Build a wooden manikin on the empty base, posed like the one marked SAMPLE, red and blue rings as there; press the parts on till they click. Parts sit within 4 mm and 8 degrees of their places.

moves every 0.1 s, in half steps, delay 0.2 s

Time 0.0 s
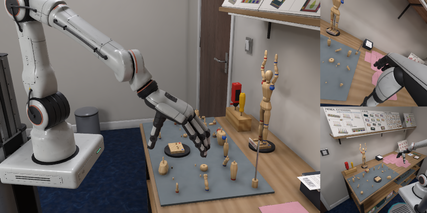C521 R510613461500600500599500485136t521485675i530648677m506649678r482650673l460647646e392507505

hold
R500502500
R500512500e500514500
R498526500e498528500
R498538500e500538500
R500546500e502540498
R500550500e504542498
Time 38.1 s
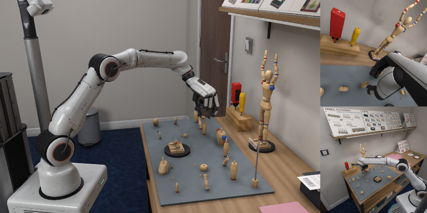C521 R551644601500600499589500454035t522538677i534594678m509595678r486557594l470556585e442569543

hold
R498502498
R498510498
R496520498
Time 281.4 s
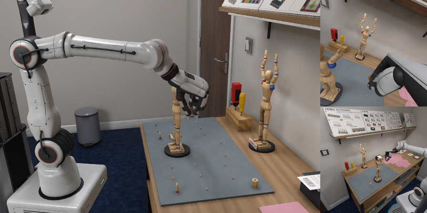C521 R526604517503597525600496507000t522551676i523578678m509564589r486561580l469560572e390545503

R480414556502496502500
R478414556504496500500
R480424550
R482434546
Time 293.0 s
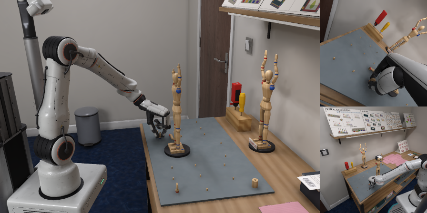C521 R494667592507599486599494508000t521552677i523579678m509562606r486557594l470555584e409547521

Rt501508498i501497498m500500496r500500497l500501497
Rt501510498i501496498m500499495r500500496l501500496
R498496498t501508498i501495498m500500495r500500496l501501496
R500490498m500500495r500500496l501501496
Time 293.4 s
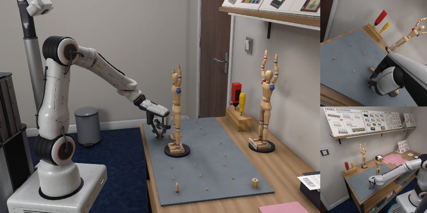C521 R494667592507599486599494508000t521553676i523578677m509562603r486557592l470556583e409547521

R500482498t501506498m500500496r500500496
R500478498m500500496r500501496l500501497
R500474498m500500496r500501496l500501497
R500474498m500500496r500501496l500501497
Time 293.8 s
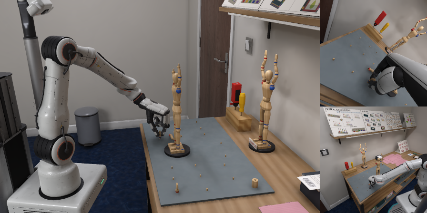C521 R494665592507599486599494508000t521555676i523579677m509562597r486557586l470557578e409547520

R500480500m500500496r499501496l500501497
R500486500m500501496l500501497
Rr499502498l500501498
Rm500502498
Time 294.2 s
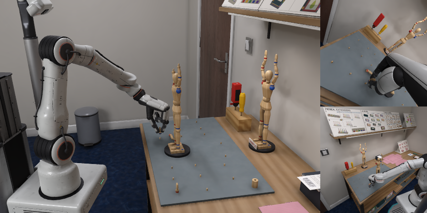C521 R494660592507599487599494508000t521554676i523579677m509562592r486559581l469558574e407547518

hold
Rr500502499
R498496498
R498486498
R500472498
R500454496
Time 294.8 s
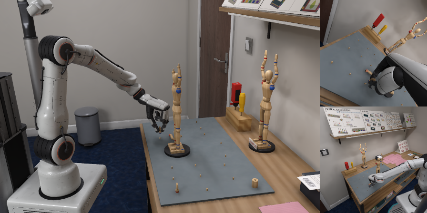C521 R494659592507599486599494508000t522555676i523579677m509564589r486561580l469559572e407547517

R498438496
R498420494
R498406490500502502500
R500396486
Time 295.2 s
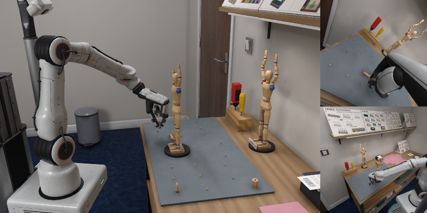C521 R494650592507599487599494508000t522555676i523579677m509564589r486561580l469559572e405546513

R500396484
R498396480498502500500
R498398476
R500400470
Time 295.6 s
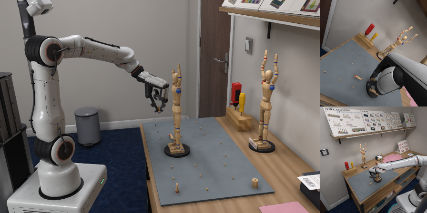C521 R494629589507599487600494508000t522555676i523579677m509564589r486561580l469559572e400545506

R502400466
R504402460500502502500
R506402456
R510406450498502500500
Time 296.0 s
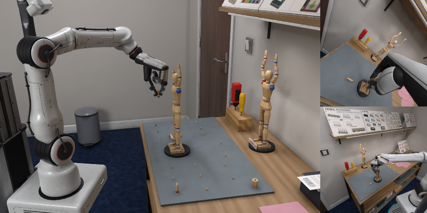C521 R494607583507599487600494507000t522555676i523579677m509564589r486561580l469559572e396545500

R514408446498502500500
R520412444
R526416440498502500500
R533422438498504500500
